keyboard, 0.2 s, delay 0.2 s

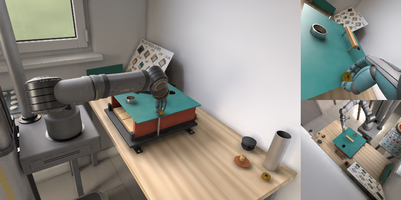R 55 435 710, 1 100 2, 36 -3 93, 20, tips 13 22 104, 17 55 105, 4 53 105. Base. Camera 601, 2 48 88, 100 -4 0

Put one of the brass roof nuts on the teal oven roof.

> w1 e7 x15
